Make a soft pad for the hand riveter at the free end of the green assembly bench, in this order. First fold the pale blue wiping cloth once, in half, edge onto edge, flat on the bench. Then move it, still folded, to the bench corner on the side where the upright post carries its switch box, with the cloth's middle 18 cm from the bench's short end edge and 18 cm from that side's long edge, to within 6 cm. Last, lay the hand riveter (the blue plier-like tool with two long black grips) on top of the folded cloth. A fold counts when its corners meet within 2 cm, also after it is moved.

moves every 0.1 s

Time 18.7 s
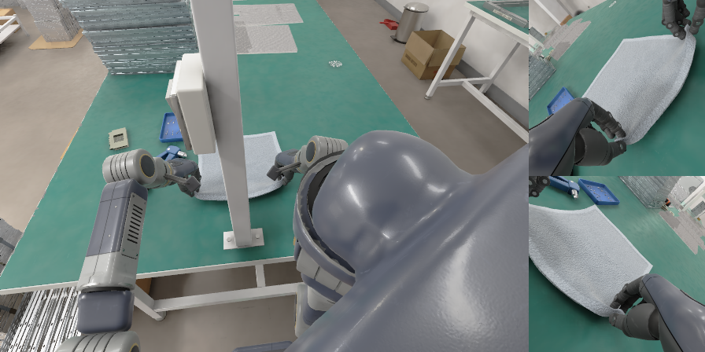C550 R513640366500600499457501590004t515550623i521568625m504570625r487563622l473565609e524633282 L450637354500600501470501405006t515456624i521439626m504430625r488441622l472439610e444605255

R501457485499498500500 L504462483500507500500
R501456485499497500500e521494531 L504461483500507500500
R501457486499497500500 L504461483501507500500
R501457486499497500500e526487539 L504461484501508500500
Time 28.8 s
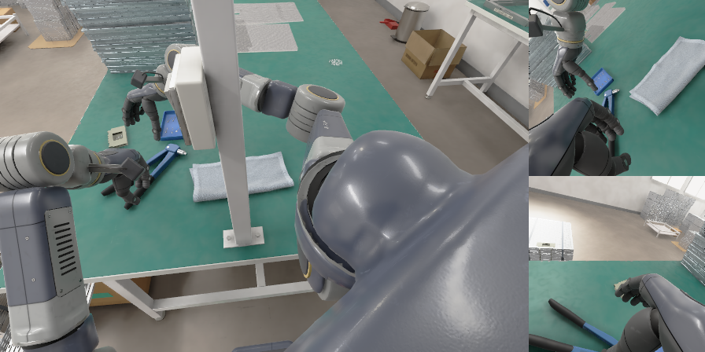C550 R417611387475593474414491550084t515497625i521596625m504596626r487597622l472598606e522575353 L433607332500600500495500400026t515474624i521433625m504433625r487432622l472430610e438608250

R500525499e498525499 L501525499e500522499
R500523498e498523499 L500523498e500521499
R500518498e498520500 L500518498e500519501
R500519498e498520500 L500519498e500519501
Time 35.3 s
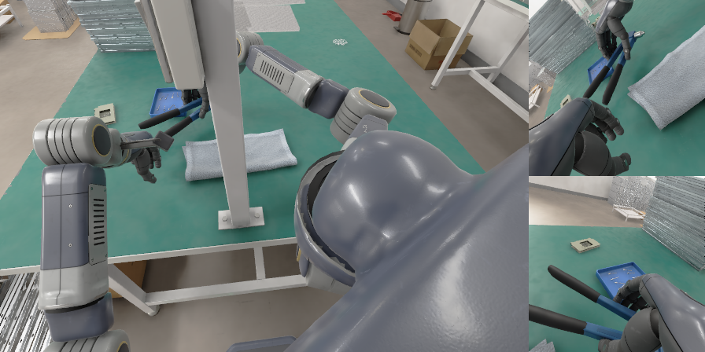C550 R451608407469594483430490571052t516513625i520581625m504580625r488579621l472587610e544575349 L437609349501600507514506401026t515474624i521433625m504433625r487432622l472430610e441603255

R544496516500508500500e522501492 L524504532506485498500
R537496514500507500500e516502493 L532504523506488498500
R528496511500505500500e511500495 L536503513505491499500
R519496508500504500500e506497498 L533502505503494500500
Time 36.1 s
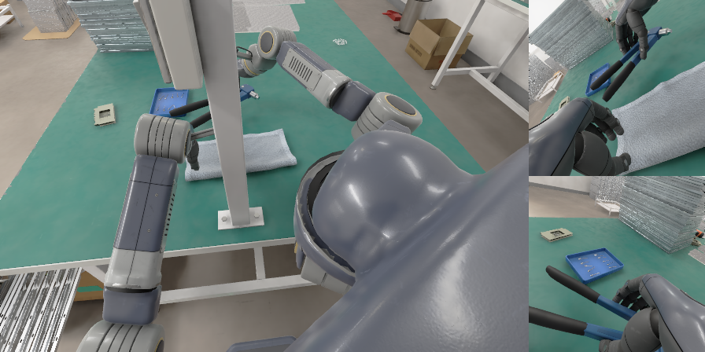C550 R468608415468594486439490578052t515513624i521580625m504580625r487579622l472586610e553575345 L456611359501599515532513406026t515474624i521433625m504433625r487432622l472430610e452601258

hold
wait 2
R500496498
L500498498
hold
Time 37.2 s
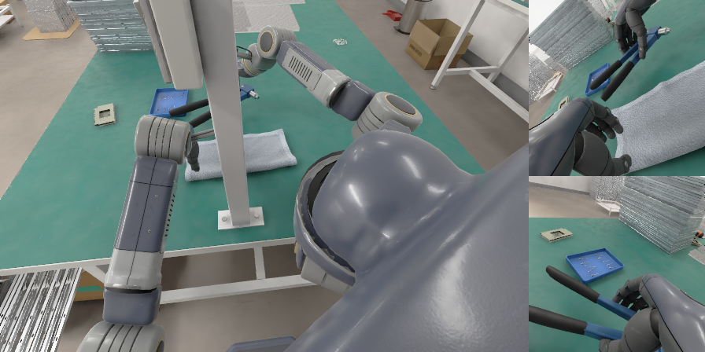C550 R468607415468594486439490578051t515514624i521580625m504580625r487579622l472585610e553575345 L456613359501599515532514406035t515478624i521428625m504428625r487427622l472425610e452602257

L499519497
L500514497
L500512498
L500509499
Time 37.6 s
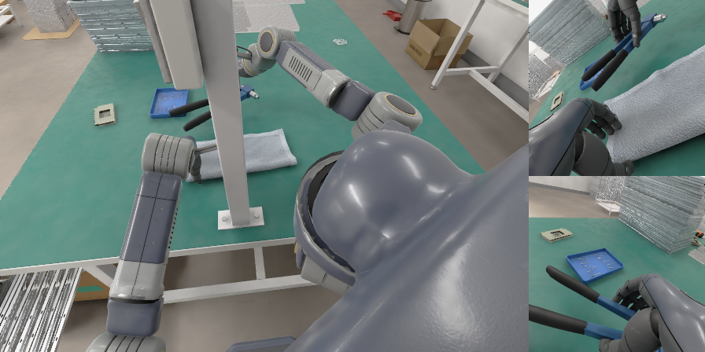C550 R468607415468594486439490578051t516514624i521580625m504580625r487579622l472585610e553575345 L456620358501599515532513406046t515484624i521423625m504423625r487422622l472420610e452606255

L500505498
hold
hold
hold
L500503499501500500500t500495500i500505500m500505500r500505500l500503500
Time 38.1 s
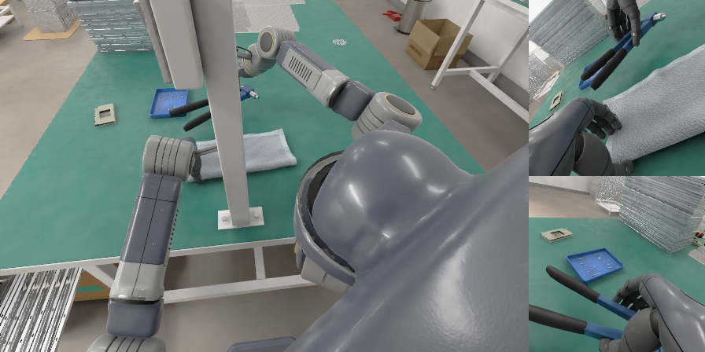C550 R468607415468594486439490578051t516514624i521580625m504580625r487579622l472585610e553575345 L456621359502599515532514406046t515483624i521423625m504423625r487422622l472420610e452606255

L500503500
L499504500501500501500i500505500m500505500r500506500l500503500
L499504501i500505500m500505500r500506500l501503500
L499504501502500501500i500505500m500505500r500506500l501504500
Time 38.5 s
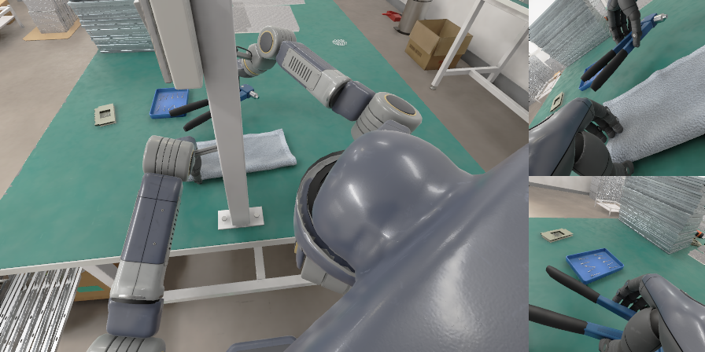C550 R468607415468594486439490578051t516514624i521580625m504580625r487579622l472585610e553575345 L455621359501599516532515406040t515484624i521430625m504429625r487430622l472425610e452606255

Rt502531493i499483497m501490498r501495499 L499504501t500499500i500505500m500505500r500506500
L499505500502499501500i500505500m500505500r500506500l500503500
L499505500502499501500i500505500m500505500r500506500l500504500
L499505500502500501500i500505500m500505500r500506500
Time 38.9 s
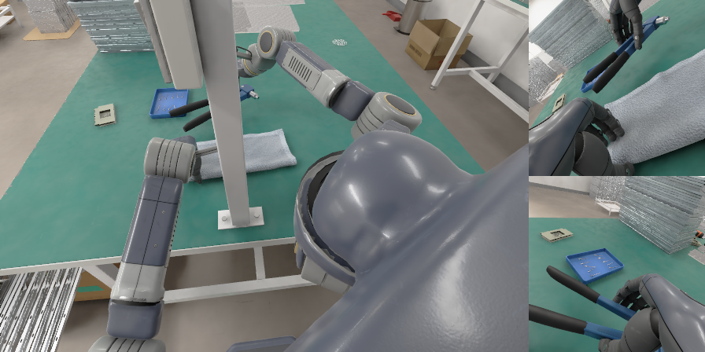C550 R468607415468594486439490578051t516514624i521580625m504579625r487579621l472585610e553575345 L455620360500598519532518407036t515487624i521436625m504435626r487438622l473429610e452606255

L499505501502500501500i500505500m500505500r500506500l500505500
L499506501502500501500i500505500m500506500r500506500l500505500
L499506500503500501500i500505500m500506500r500506500l500506500
L499507500503500502500t501495500i500506500m500506500r500506500l500506500
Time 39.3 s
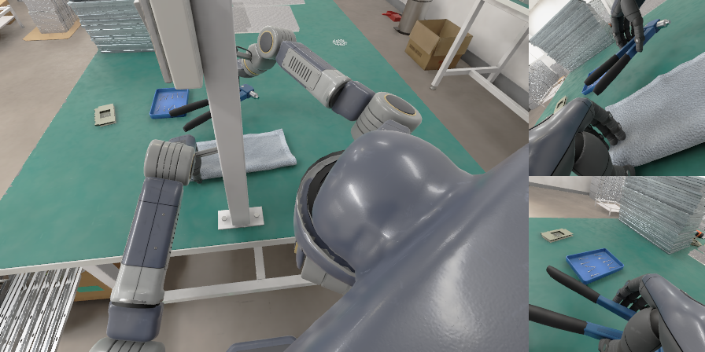C550 R468607415468594486439490578051t516514624i521580625m504579625r487579621l472585610e553575346 L455620361500598522531521407033t514489624i521442626m504442626r487445622l473436610e452607254

L499507501503499502500i500506500m500506500r500506499l500506500
L499508501504499501500i500506500m500506500r500506499l500506500
L499508501504500501500i500506499m500506499r500505500l500506499
L498509501i500506498m500506499l500506499
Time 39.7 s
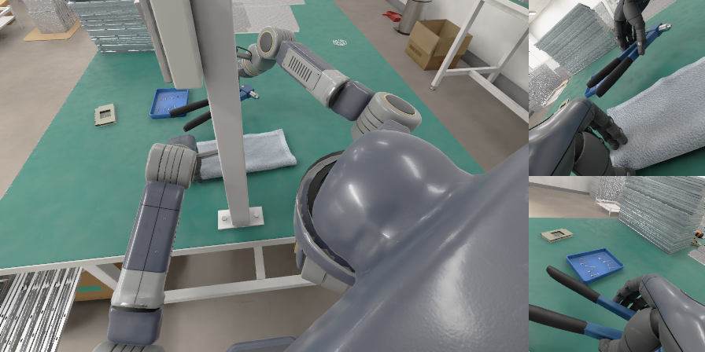C550 R468607416468594486439490578051t516514624i521580625m504579625r487579621l472585610e553575346 L455620362499597526531525408028t514493624i521450625m504449625r487452622l472444609e452608253

L498510502t501489500i500502499m500501499l500508500
L498510502t501484499i499502499m500501499
L498510502t501481499i499502499m500501499
L498510502t501481499
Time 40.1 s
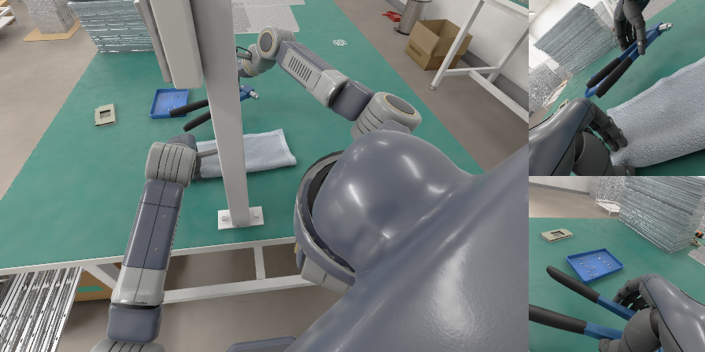C550 R468607416468594486439490578051t516514624i521580625m504579625r487579621l472585610e553575346 L454620363499597525531524408021t515488624i520453624m504451624r487453622l472451610e451608254

L498510502t501484499i500503500m500502500
Lt501487499i500503500m500502500
L499508500t500488499m500502500
Lt500490499i500503499m500502500
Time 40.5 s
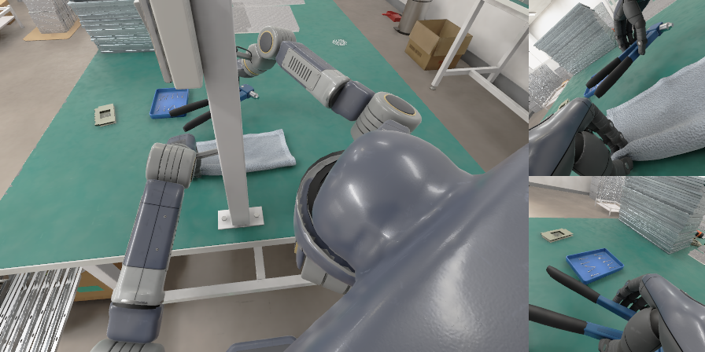C550 R468607415468594486439490578051t516514624i521580625m504579625r487579621l472585610e553575346 L454620363499597526531525408010t515480624i520456623m504454624r487453622l472451609e451608254

Lt500490499m500502500
Lt500490499
Lt500489499
hold
Lt500489499
L498507499
L494506499500500501500
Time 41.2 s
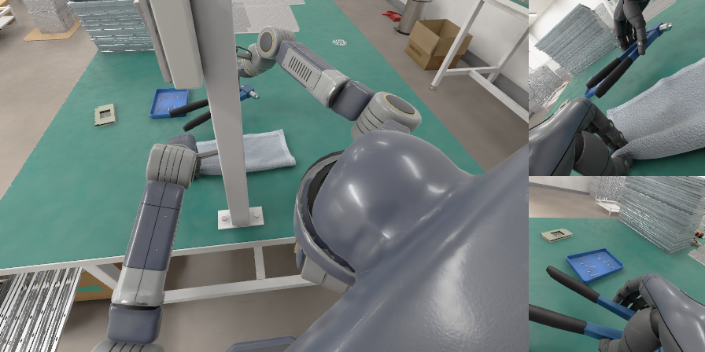C550 R468607415468594486439490578051t516514624i521580625m504579625r487579621l472585610e553575346 L454620363499597526531525408007t516477625i521456624m504454625r487453622l472451609e451608254

L489504498500501501500
L484502497500502501500
L480499496499503500500
L479498495499503500500
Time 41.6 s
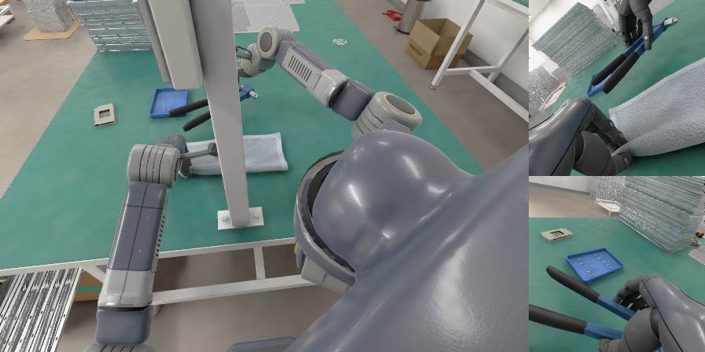C550 R468607415468594486439491578051t516514624i521580625m504579625r487579621l472585610e553575345 L447620362499597525528524407005t517474625i521455624m504455624r487453622l472451609e449608252

R501497498 L478497494500503501500
L471498493499504501500
L463497492498505500500
L459497492498505500500
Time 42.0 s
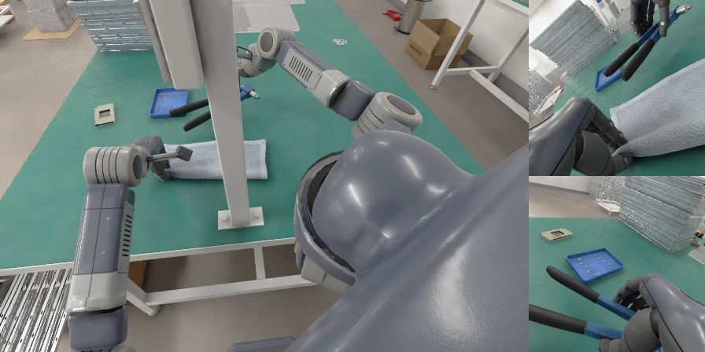C550 R468607415468594486439490578051t516514624i521580625m504579625r487579621l472585610e553575345 L434620359500597523522522405005t517474625i521455624m504455625r487453622l472451609e443608251

L458499492499505500500
R500497498 L458499491499504500500
L458498490498504500500
L457498490498503500500
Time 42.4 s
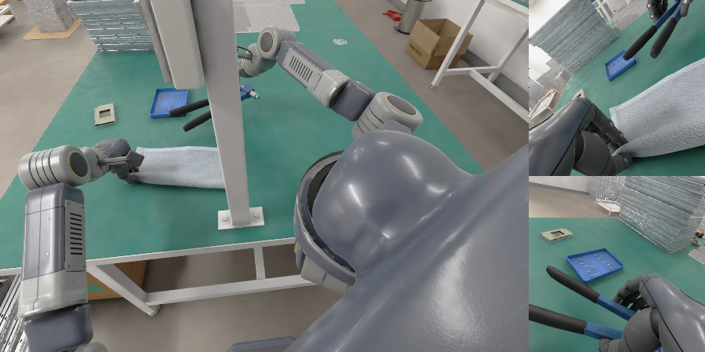C550 R468607415468594486439490578051t516514624i521580625m504579625r487579621l472585610e553575345 L415620356502598520516519403005t517474625i521455624m504455625r487453622l472451609e435606251

L455499489498503500500
L455499488498502500500
L455499488498501500500
L455499487
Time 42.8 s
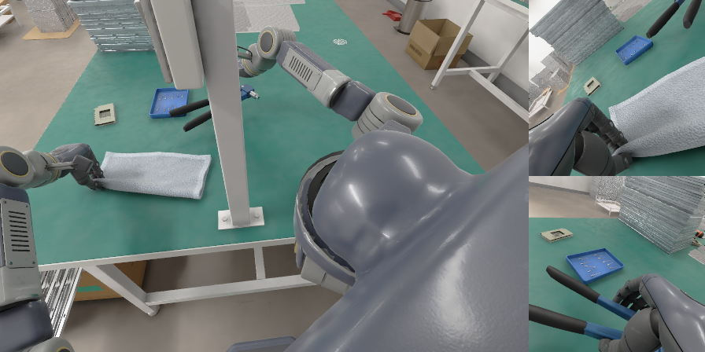C550 R468607415468594486439490578051t516514624i521580625m504579625r487579621l472585610e553575345 L395619351502599517513516402005t517474625i521455624m504455625r487453622l472451609e426601250

L455498486499500501500
L455499484498499502500
L456499482498497502500
L460498481498496501500
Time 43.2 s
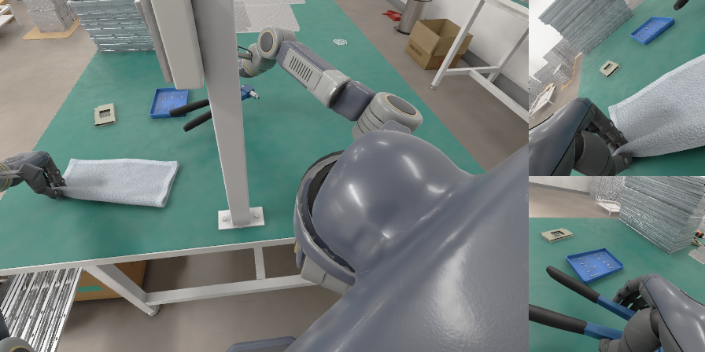C550 R468607415468594486439490578051t516514624i521580625m504579625r487579621l472585610e554575345 L375620344500599514515514402005t517474625i521455624m504455625r487453622l472451609e418596249

L465498480498495501500
L473498481499494502500
L482498484500494502500
L491499490
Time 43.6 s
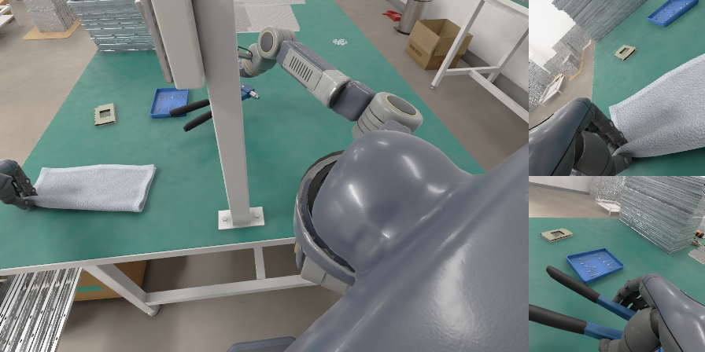C550 R468607415468594486439490578051t516514624i521580625m504579625r487579621l472585610e554575345 L364619337497599513523513404005t516474624i521455624m504455625r487453622l472451609e414595246

hold
hold
hold
R490497493 Li500501500m500499500r500498500l500499500
R479497487500499500500 L501498498t499495499i500492502m500491501r500492500l499495500
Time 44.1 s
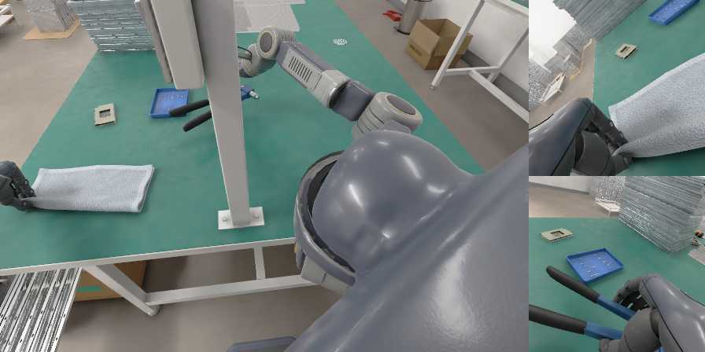C550 R467607414467594486439490578051t516514624i521580625m504579625r487579621l472585610e553575345 L364619337497599513523513404005t516474624i521455624m504454625r487453622l472451609e413595246

R469497481500498500500 Lt499498499i500483502m500483501r499484500l499484500
R464497478500498500500e486496507 L500498498t499499500i500484501m500486500r500483500l500482500
R461497477500497500500e482494509 Li500487499m500488500l501488500
R461496477e480495509 L500496499i500491499r501494500l501494500
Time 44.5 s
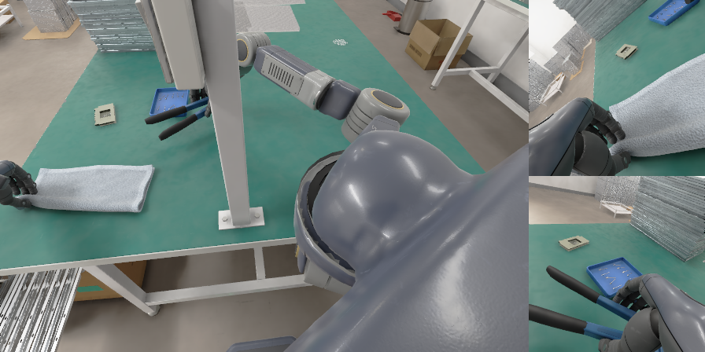C550 R452607406468594485436491576051t516514624i521580625m504579625r487579621l472585610e548574348 L364619337497599513523513404020t515473624i521439625m504437625r487435622l472433610e414595246

R461497477500498500500e479496508 L501491499i500495500
R461497476500497500500e477495508 L500483498
R463497475e477496507 L496475498
R463497475501499501500e478496506 L492469497499499500500
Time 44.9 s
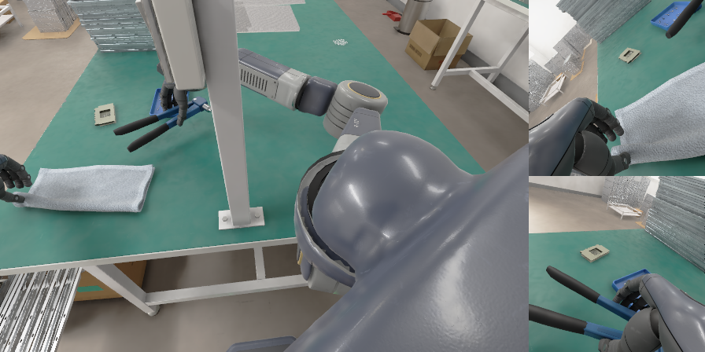C550 R434607396469594483433491574051t516514624i521580625m504579625r487579621l472585610e539572351 L363612337497599513523513404024t515473624i521434625m504434625r488433622l472431610e412592247

R464498473e476495506 L493468492497498499500
R466499472500500500500e476495505 L494469486496497499500
R469499472e476496504 L496471481495496498500
R473499473500501500500e478496503 L498472480494495498500
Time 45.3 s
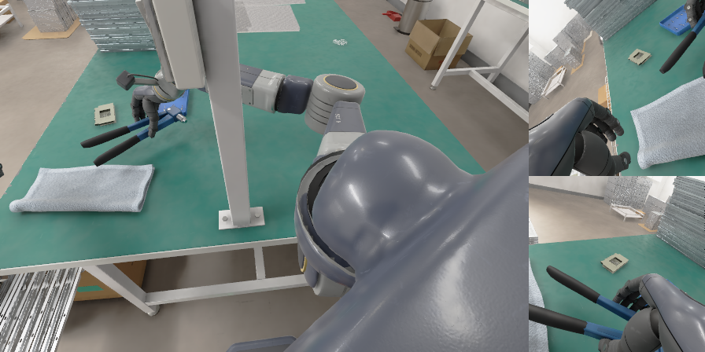C550 R419608384469594484433491574051t516514624i521580625m504579625r487579621l472585610e529570353 L361599332499600507527507404024t515473624i521434625m504434625r488433622l472431610e409584248

R475499472500502500500e479496502 L499476482494496499500
R477500470500503500500e479499501 L500482485495497499500
R478501469500504500500e480500500 L500490491
R480502468500504500500e478499500 L500496497499499500500
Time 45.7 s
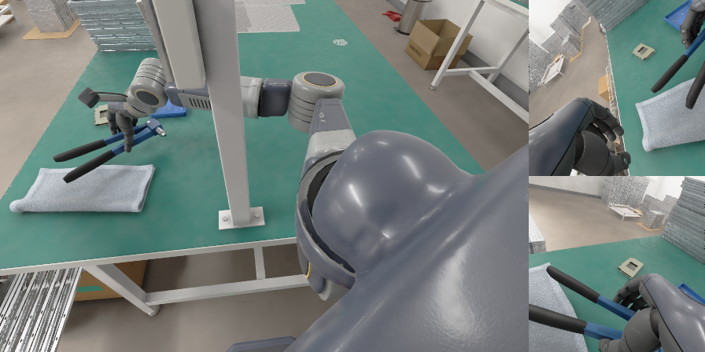C550 R408609372468594485436491577051t516514624i521580625m504579625r487579621l472585610e521569354 L360591326500600500532500405024t515473624i521434625m504434625r488433622l472431610e407580249

R481502467500505500500e476500499
R481501468500505501500e476501498
R484500472500504501500e479499498
R488500478500503500500 L501500498
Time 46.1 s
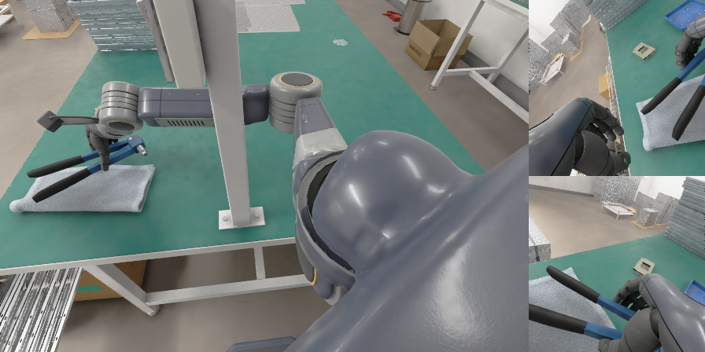C550 R400610359467593487442490581051t516514624i521580625m504579625r487579621l472585610e512568353 L360591326500600499533499406024t515473624i521434625m504434625r488433622l472431610e407579249

R494499488
hold
hold
hold
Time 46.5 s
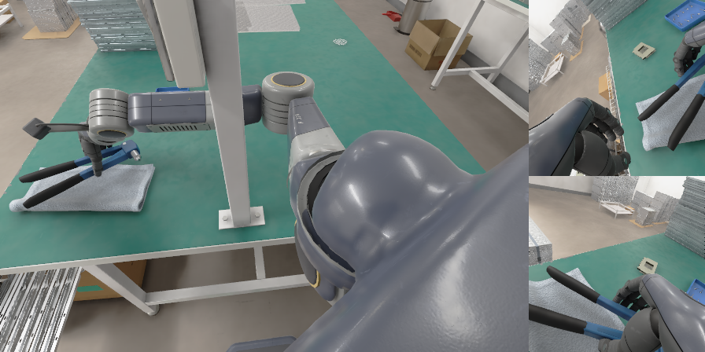C550 R398611356467594488443490582051t516514624i521580625m504579625r487578621l472585610e509568353 L360591326500600499533499405024t515473624i521434625m504434625r488433622l472431610e407579249

hold
hold
R499503490
R498508482t500531492i501484497r499496500l500499500
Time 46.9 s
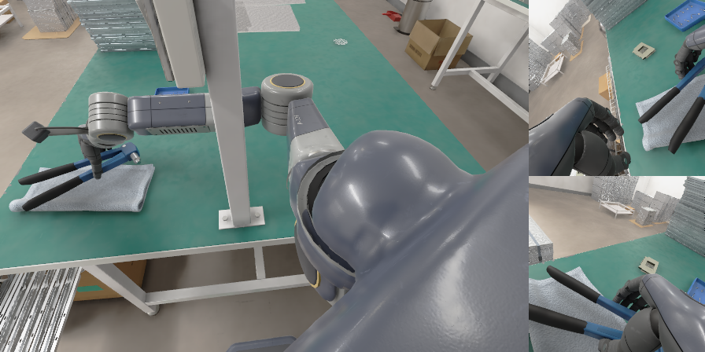C550 R398612353467594488443491582051t516514624i521580625m504579625r487578621l472585610e509569353 L360591326500600499533499405024t515473624i521434625m504434625r488433622l472431610e407579249

R498510482
R499510488
R500510492
R500508495
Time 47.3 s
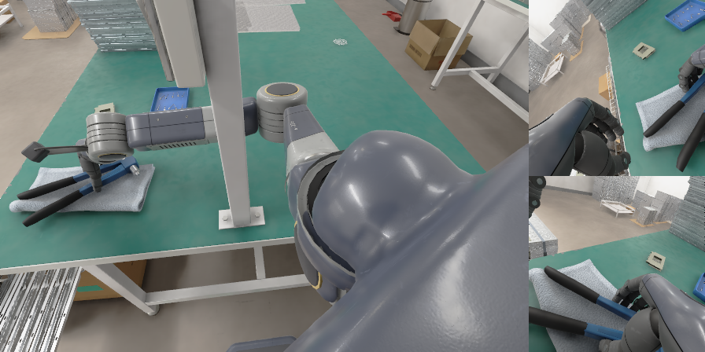C550 R397617349467594488443490582051t515513624i522579625m504579625r486579622l472584610e507573352 L360591326500600499533499405024t515473624i521434625m504434625r488433622l472431610e407579249

Re497500499
R500499499
Rt503535491i499481497m500488498r501495499
hold
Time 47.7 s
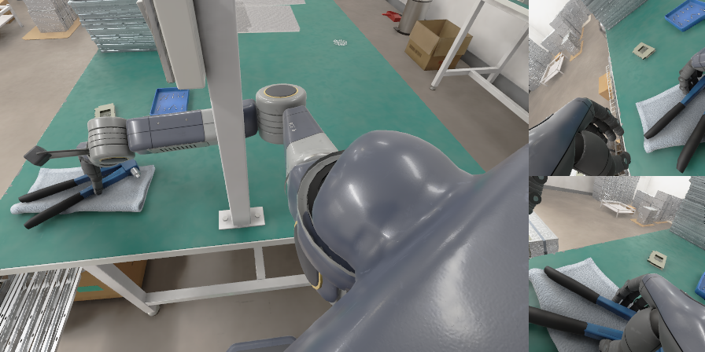C550 R397619349467594488443490582050t515514624i522579625m504579625r487579622l472584610e507573352 L360591326500600499533499405024t515473624i521434625m504434625r488433622l472431610e407580249

R501498499
hold
hold
R502499500
hold
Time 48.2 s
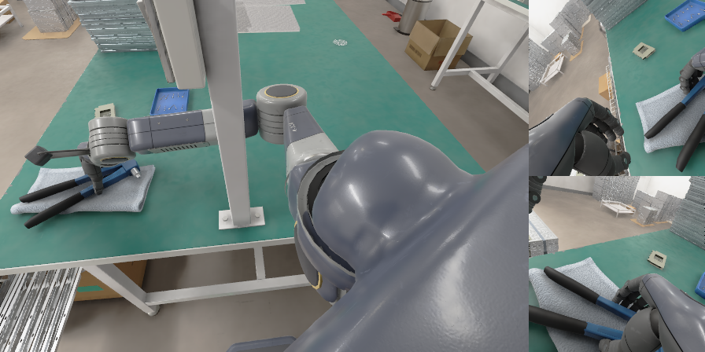C550 R397619349467594488443490582050t515514624i521579625m504578625r487578621l472584610e507573352 L360591326500600499533499405024t515473624i521434625m504434625r488433622l472431610e407580249

R501498499
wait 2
R500500499t502532493i499484497m500490498r501497500
R500501499t501516498i499494499m500498499r501503500l500502500
Rt500498500i500505500m500507500r500508500l501503500
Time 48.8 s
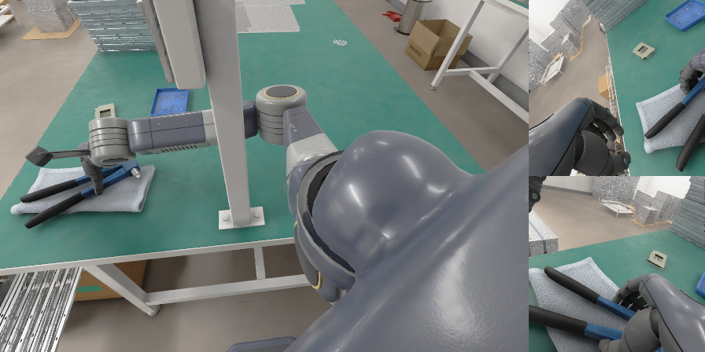C550 R397619349467594488443490581052t515513624i521580625m504579625r487579622l472585610e507574352 L360591326500600499533499405024t515473624i521434625m504434625r488433622l472431610e407580249

Rt500493500i500508500m500509500r500510500l500505499
R501498499t500493500i500507500m500508500
R501496499t500493500m500504500l500503499
R502492501t500497500i500502500
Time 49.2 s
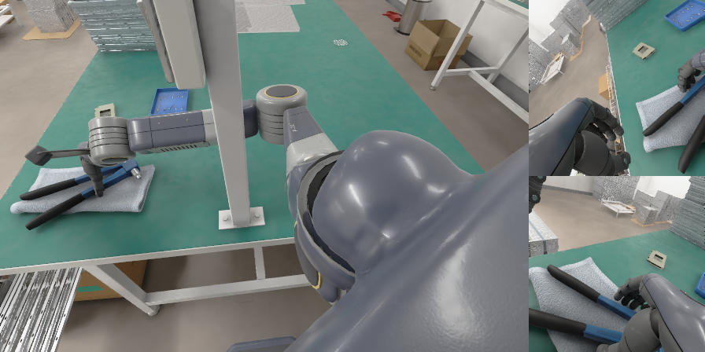C550 R397619349467594488443490582069t515505624i521589625m504589625r487589622l472590609e507574352 L360591326500600499533499405024t515473624i521434625m504434625r488433622l472431610e407580249

R503486504
R505480507t500501500i500499500e504488503
R506476511501499499500e506483504
R508473518501498497500
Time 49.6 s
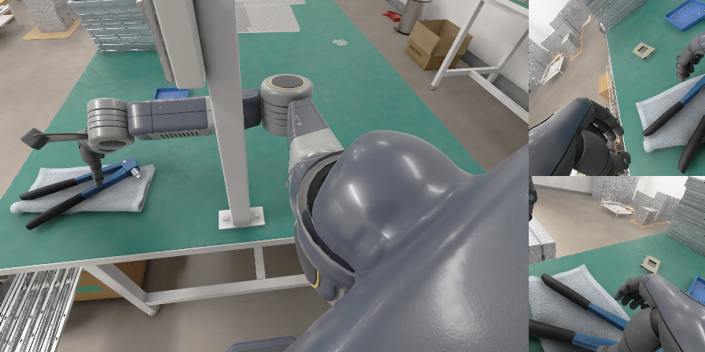C550 R399611353467594488442490581069t515505624i521588625m504589625r487589622l473590608e509568353 L360591326500600499533499405024t515473624i521434625m504434625r488433622l472431610e407580249

R510473524502497495500
R512474529503496494500
R512476530503496494500
R510480526502496494500e502484501
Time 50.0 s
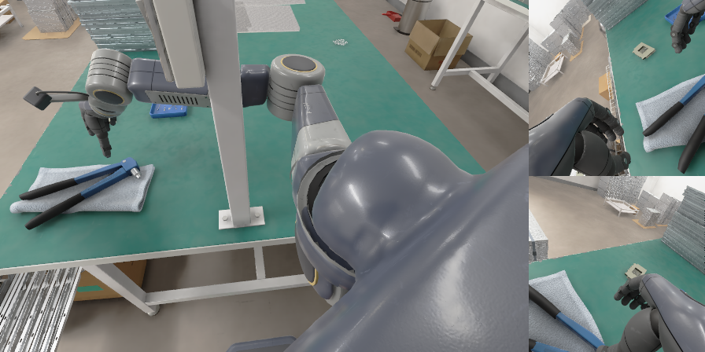C550 R404600365476597490437493578069t515505624i521588625m504589625r487589622l473590608e512561354 L360591326500600499533499405024t515473624i521434625m504434625r488433622l472431610e407579249

R508485519502497495500
R505491510
hold
hold
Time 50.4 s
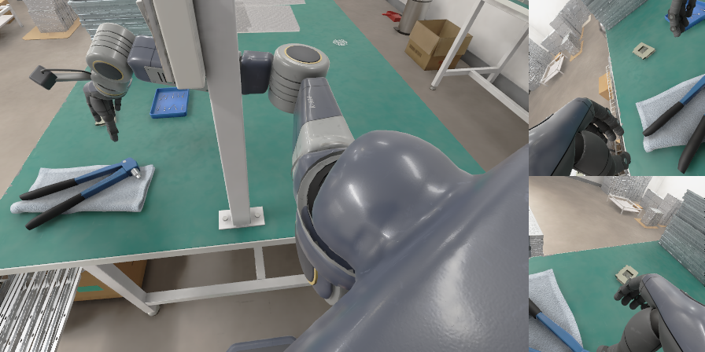C550 R406596371481598491435494576069t515505624i521588625m504589625r487589622l473590608e513557354 L360591326500600499533499405024t515473624i521434625m504434625r488433622l472431610e407580249

hold
hold
hold
R499500498
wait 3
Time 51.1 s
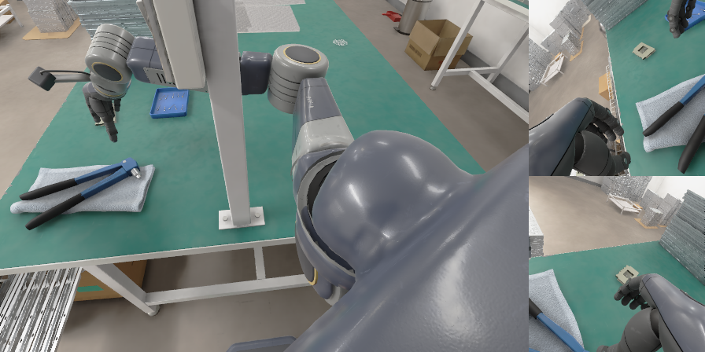C550 R406596371481598491435494576069t515505624i521588625m504589625r487589622l473590608e512557354 L360591326500600499533499405024t515473624i521434625m504434625r488433622l472431610e407580249

hold
hold
hold
hold
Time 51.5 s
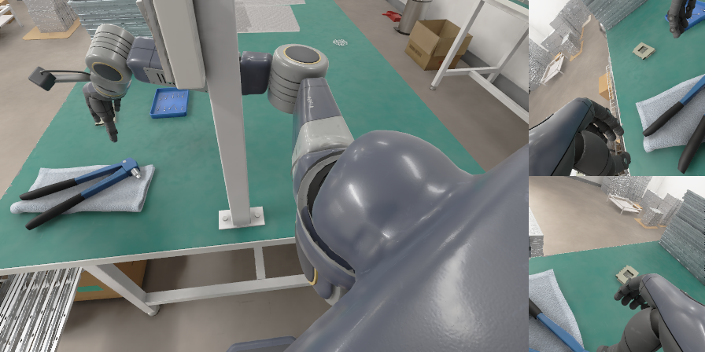C550 R406596371480598491435494576069t515505624i521588625m504589625r487589622l473590608e512557354 L360591326500600499533499405024t515473624i521434625m504434625r488433622l472431610e407580249

hold
hold
hold
hold
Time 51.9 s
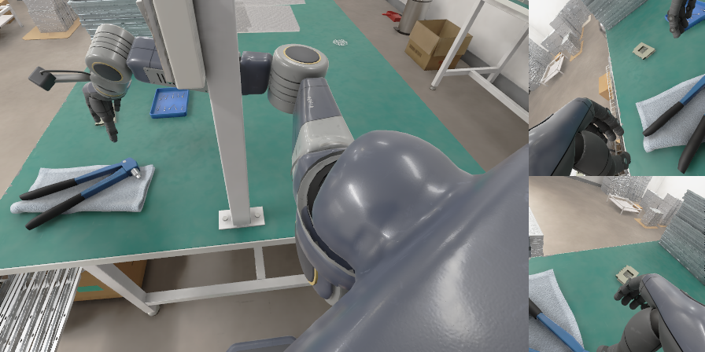C550 R406596371480598491435494576069t515505624i521588625m504589625r487589622l473590608e512557354 L360591326500600499533499405024t515473624i521434625m504434625r488433622l472431610e407580249

done
